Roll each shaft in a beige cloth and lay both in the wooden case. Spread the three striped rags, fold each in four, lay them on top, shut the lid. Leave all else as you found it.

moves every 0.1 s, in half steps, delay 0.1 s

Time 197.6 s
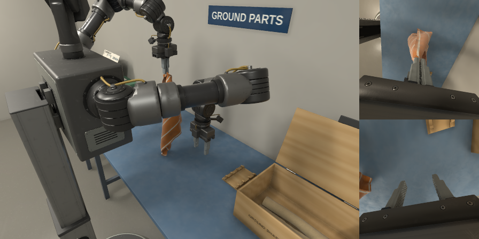C529 R524650450499600500558501418058e553556403 L484579510500600500582500558002e427498536

R497496508499506508500 L495448469500536500500
R497496508499506508500 L496446467500538500500
R496498509497506508500 L495452471500540500500
R496498511497508508500 L497468481500540500500
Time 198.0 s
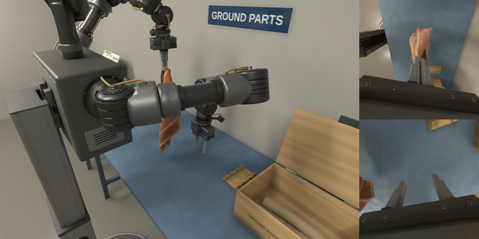C529 R523650451493600499554503416058e553556403 L483569504500600500593500536002e424492530

R496496513499508508500 L497486491500540500500e491484482
R496496513498508510500 L498496498500540500500e492488486
R496496511498506510497 L498496498500540500500
R494496509498506510500 L500494498500540500500
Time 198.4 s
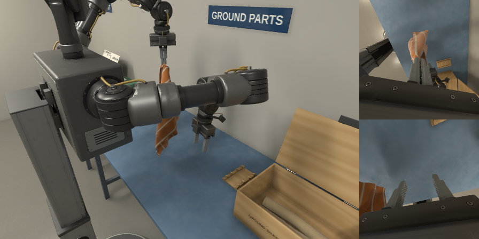C529 R522649454487599498550504413058e553557404 L483566502500600500600500510002e423488526

R496496509499508508500 L500496498500540500500
R496496511497508508500 L500498498500540500500
R496496513497508508500 L498498498500540500500
R494496513498506510500 L498498498500540500500
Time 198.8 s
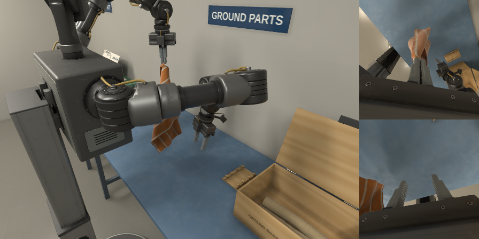C529 R522648456481598497545506411055e553557405 L483565501500600500598500482002e422487525

R494496511498508510500 L498498498500540500500
R496496511498508510500 L498498498500540500500
R496496511499508508497 L501496496500540500500
R496496511499506508500 L500498498500538500500
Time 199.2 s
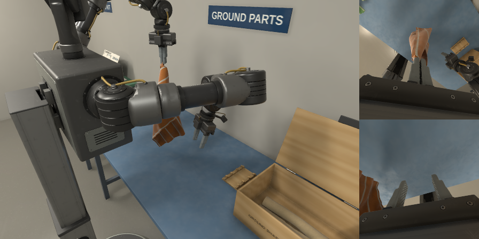C529 R521648459475597497540507409055e552558406 L482565501500600500590500456002e421486523

R496496511499506508500 L500498498500538500500e494490489
R496496511498508510500 L498500500500540500500
R496496513498508510500 L498498500500540500500
R496496511496508509500 L498498498500540500500
